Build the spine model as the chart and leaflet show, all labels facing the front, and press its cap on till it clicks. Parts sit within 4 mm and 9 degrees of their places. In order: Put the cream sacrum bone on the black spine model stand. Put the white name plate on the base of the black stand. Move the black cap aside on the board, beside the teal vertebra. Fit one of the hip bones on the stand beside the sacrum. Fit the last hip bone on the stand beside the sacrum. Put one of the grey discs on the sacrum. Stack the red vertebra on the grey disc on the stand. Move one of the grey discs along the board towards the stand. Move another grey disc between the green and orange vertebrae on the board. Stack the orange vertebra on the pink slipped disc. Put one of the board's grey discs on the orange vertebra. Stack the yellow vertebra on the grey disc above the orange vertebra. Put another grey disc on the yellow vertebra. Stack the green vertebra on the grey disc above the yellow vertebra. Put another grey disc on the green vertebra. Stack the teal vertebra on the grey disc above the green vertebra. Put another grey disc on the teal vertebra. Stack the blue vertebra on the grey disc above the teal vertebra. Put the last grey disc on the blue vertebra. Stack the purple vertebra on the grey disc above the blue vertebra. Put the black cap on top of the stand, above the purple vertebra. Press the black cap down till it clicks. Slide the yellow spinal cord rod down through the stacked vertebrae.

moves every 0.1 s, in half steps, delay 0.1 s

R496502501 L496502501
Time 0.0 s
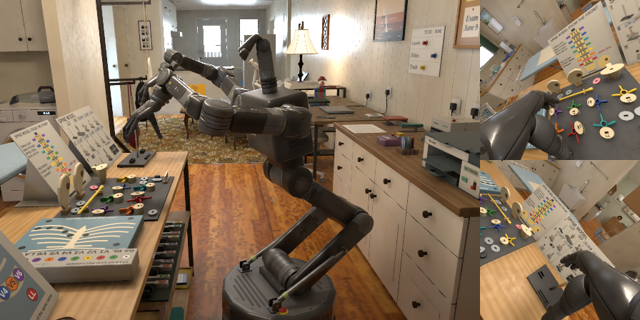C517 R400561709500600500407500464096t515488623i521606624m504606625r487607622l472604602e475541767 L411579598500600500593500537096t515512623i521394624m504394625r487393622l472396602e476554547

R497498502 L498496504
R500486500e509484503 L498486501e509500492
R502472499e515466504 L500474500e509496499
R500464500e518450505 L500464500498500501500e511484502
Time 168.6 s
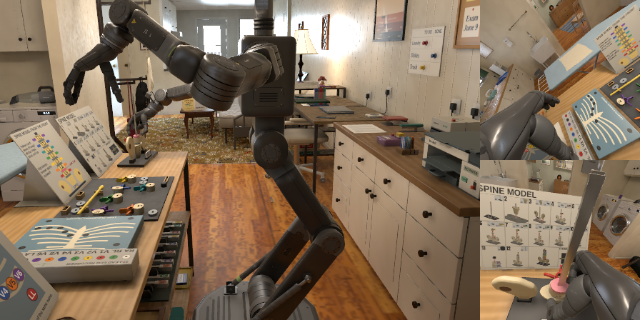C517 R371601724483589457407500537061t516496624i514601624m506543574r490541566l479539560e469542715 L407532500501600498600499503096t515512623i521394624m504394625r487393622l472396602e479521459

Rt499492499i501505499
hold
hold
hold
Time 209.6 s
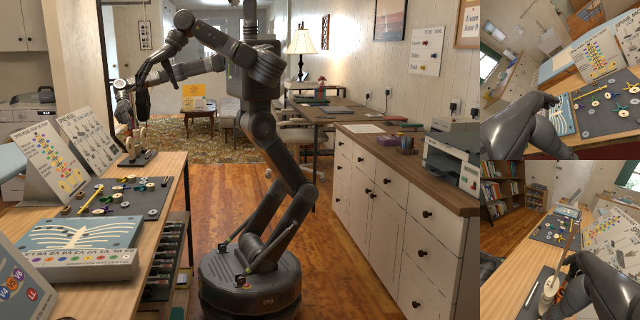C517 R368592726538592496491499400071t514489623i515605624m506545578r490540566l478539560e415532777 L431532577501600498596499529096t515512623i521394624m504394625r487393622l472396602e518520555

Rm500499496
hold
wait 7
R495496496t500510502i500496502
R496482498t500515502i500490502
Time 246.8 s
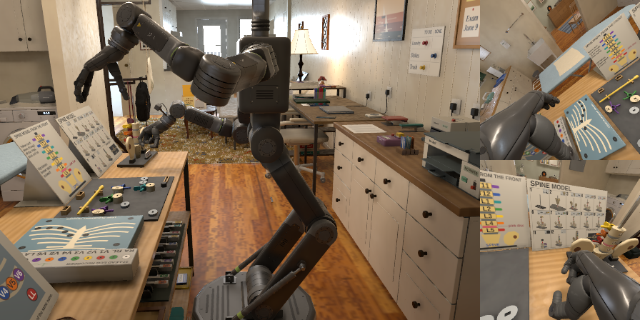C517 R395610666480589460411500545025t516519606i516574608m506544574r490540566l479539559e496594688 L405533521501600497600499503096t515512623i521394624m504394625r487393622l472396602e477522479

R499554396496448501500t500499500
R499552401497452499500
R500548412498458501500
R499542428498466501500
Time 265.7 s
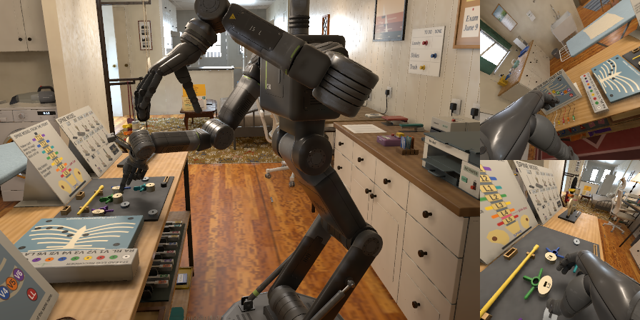C517 R394618582458591498496500600057t515511624i523582625m506583625r490540566l478539560e472581604 L461534456502600497596499529096t515512623i521394624m504394625r487393622l472396602e541522435

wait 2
R489510498
R483516500
R466532500
R454546500
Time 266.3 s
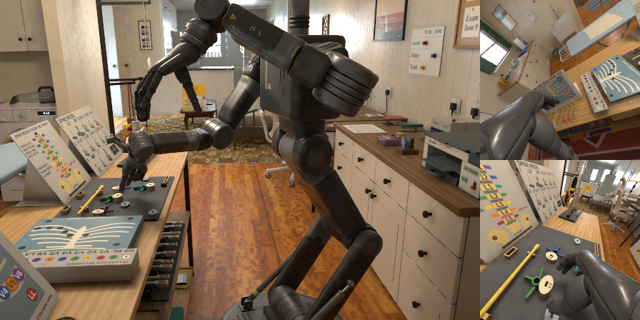C517 R392620582458591498496500600057t515511624i523582625m506583625r490540566l478539560e470579603 L461534456502600497596499529096t515512623i521394624m504394625r487393622l472396602e541522435

R458550500
R472546498t500503500i500497500m500497500e505508514
R484536499t500505500i500495500m500495500
R489524498t500505500m500495500
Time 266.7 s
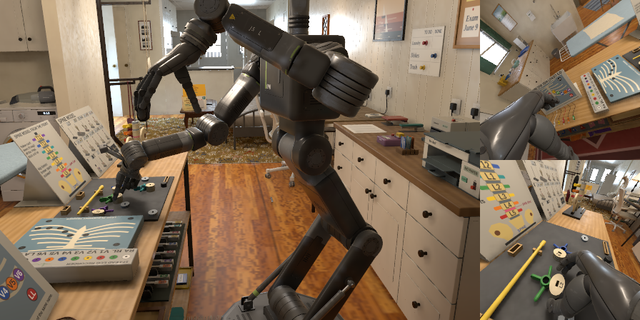C517 R386629582458591498496500600052t515513624i523580625m506580625r490540566l478539560e466575601 L461534456502600497596499529096t515512623i521394624m504394625r487393622l472396602e541522435

R492518498t500505500i500495500m500495500
Rt500504500i500495500m500495500 L494500499
Rt500504500i500495500m500495500
Rt500504500i500495500m500495500
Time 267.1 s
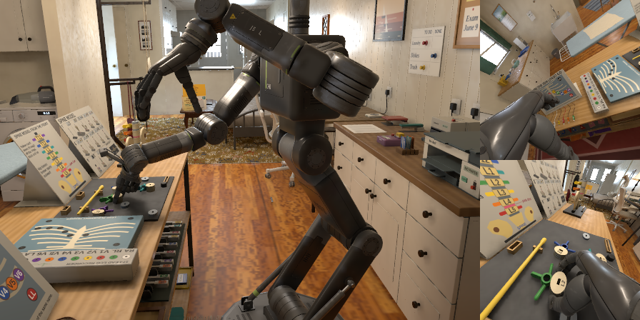C517 R387630582458591498496500600043t515517624i523575625m506575625r490540566l478539560e466575600 L461534456502600497596499529096t515512623i521394624m504394625r487393622l472396602e541522435

Rt500499500i500495500m500501500
Rt500505499i500498499m500498499
R491506497t500513498i500496499m500495498r500501498l501501498
R491500497t501521496i499493498m500490497r500500497
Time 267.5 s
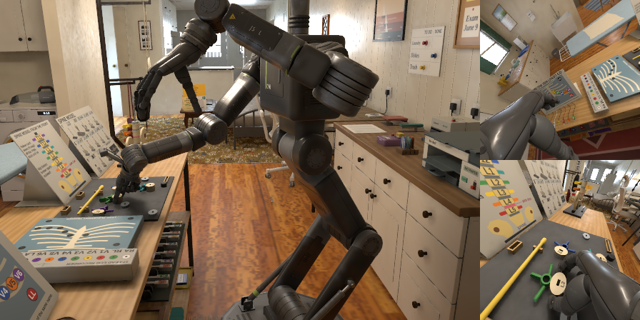C517 R387630582458591498496500600040t515518624i524572625m506574625r490540565l479539559e466575600 L461534456502600497596499529096t515512623i521394624m504394625r487393622l472396602e541522435

R490490500t502526494i499489498m499488497l501501497
R490470517t502521495i499490498m499489497r500500497
R490450538t502521495i499489498m500487497r500500497l500500498
R493438571m500487496r500500497l500500498
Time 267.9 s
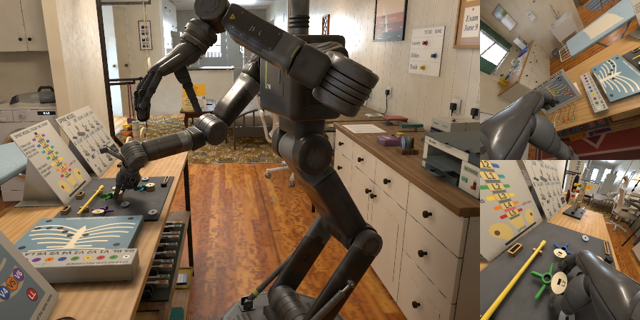C517 R386624585458591498496500600038t516521624i524571625m506574625r490540562l479540557e467577605 L461534456502600497596499529096t515512623i521394624m504394625r487393622l472396602e541522435

R494436597501502497500t501523494i498489497m500486496r500500497l500500498
R493434612501504497500t501525493i498488497m500485495l500501498e523528606
R492434615r500501497l500501498e519518608
R493434617500502500500e519510604
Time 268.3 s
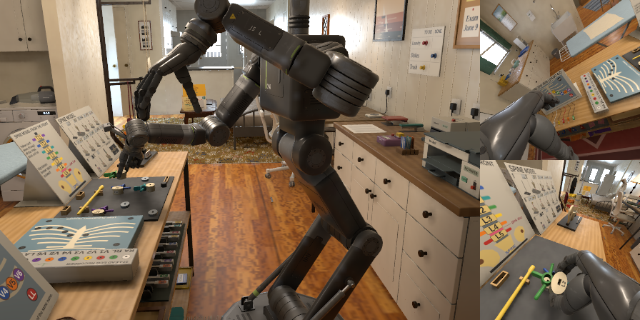C517 R387607609459591499498500600037t515520624i524570625m506574625r490540559l478541554e468580623 L461534456502600497596499529096t515512623i521394624m504394625r487393622l472396602e541522435

R492436615500504500500l500501498e518504597
R492434618502504499500t502521495i498491498m500487496r500501498l500501498e517496595
R493436617501504497500t501517496i498493498m500489497e515490592
R492434618r499501499e515486592
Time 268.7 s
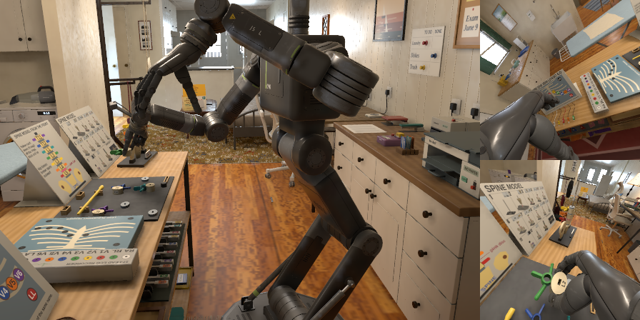C517 R386592634459591500500500600038t516520624i524571625m506574625r490541556l478542551e467578639 L461533456502600497596499529096t515512623i521394624m504394625r487393622l472396602e541522435

R492436618501504497500r499502499e517482591
R493434619i499492499
R492434618502504499500
R493434619
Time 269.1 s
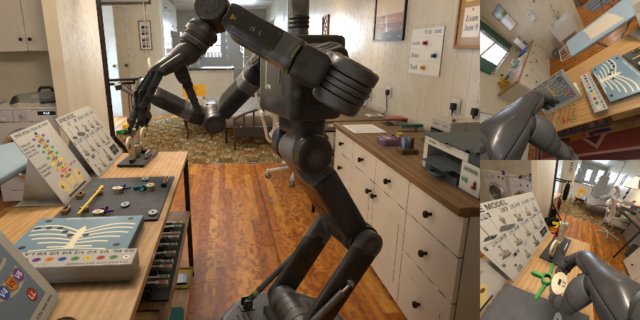C517 R386579656460592501501500600038t516520624i524571625m506574625r490543556l478542551e466571654 L461534456502600497596499529096t515512623i521394624m504394625r487393622l472396602e541522435

R492436618500504500500
R492436618499504498500e519458580
R492434618499504498500
R492434618
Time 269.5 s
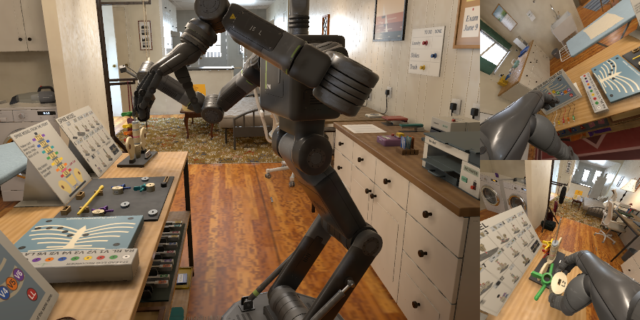C517 R386564681461592502504500600038t516520624i524571625m506574625r490543555l478542551e465561666 L461534456502600497596499529096t515512623i521394624m504394625r487393622l472396602e541522435

R492436615500504500500
R491442606t501519496
R492450593t501521495i499490497m500487496
R492466569500502500500t501524494i498489497m500486496
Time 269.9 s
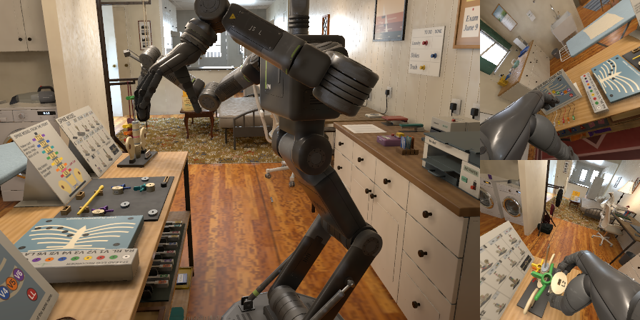C517 R385549707461592502506500600038t516520624i524571625m506574625r490543555l478542551e463550673 L461533456502600497596499529096t515512623i521394624m504394625r487393622l472396602e541522435

R492478545t502525494i498488497
R492490523t501522495i498491498m500487496
R491498511t501517497i499493499m500490497
R492502506
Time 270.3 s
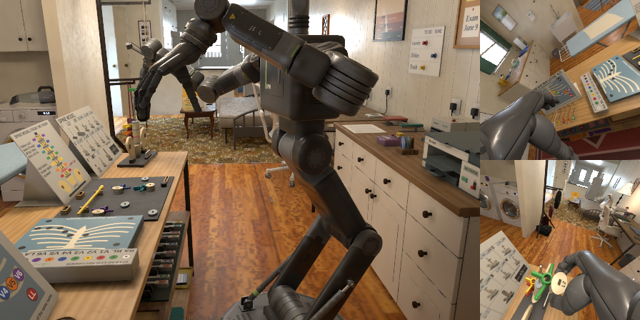C517 R385545713461592502506500600037t515520624i524570625m506573625r490543555l478542551e462546675 L461534456502600497596499529096t515512623i521394624m504394625r487393622l472396602e541522435

hold
Rt501518496
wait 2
R489506505
R482506510499500498500
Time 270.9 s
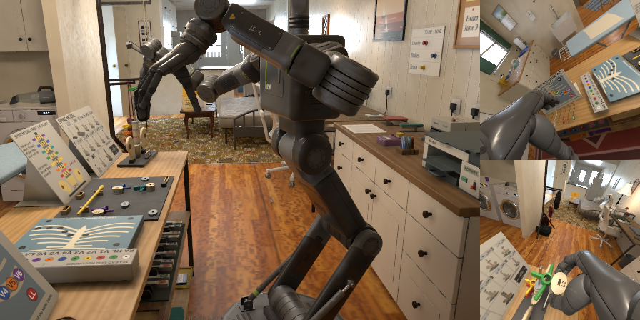C517 R385545714461592503506500600038t515520624i524571625m506574625r490543555l478542551e462545675 L461533456502600497596499529096t515512623i521394624m504394625r487393622l472396602e541522435

R466510521
R449512535
R440514544t501519496i498492498m500489497
R440512544t502522495i498490497m500488496
